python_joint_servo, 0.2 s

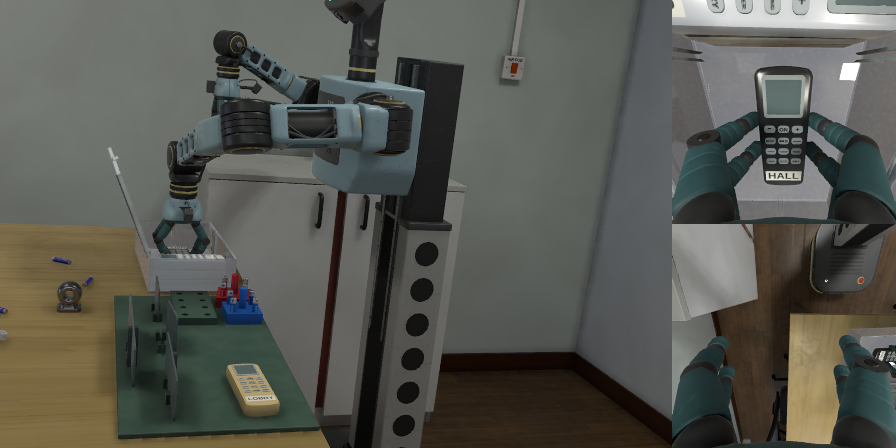R joints 111 109 -82 130 -76 115 114, 272 -420 272, 0 0 -100, 0 100 0, 112, tips 19 -66 131, 19 66 131, -19 66 131, -19 -66 131. L joints 89 8 -110 89 -91 70 83, 415 -32 34, -1 -1 -100, 100 3 -1, 44, tips 19 29 130, 19 -31 131, -19 -30 131, -19 30 131. Torso joints 638. Base. Camera 623 1634 525, -31 -92 -23, -95 29 10
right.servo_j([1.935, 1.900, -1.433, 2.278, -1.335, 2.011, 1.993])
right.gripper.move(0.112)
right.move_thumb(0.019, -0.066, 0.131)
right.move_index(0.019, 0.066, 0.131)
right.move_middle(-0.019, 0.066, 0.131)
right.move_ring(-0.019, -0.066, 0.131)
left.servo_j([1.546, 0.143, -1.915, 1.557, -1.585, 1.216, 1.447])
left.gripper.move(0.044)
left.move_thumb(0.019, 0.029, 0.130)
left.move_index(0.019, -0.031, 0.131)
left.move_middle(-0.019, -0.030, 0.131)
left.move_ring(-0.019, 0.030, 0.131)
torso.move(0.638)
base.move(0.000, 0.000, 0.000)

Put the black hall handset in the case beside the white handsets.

left.servo_j([1.522, 0.136, -1.932, 1.539, -1.606, 1.194, 1.446])
left.gripper.move(0.029)
left.move_thumb(0.019, 0.013, 0.126)
left.move_index(0.019, -0.003, 0.123)
left.move_middle(-0.019, -0.003, 0.122)
left.move_ring(-0.019, 0.003, 0.122)
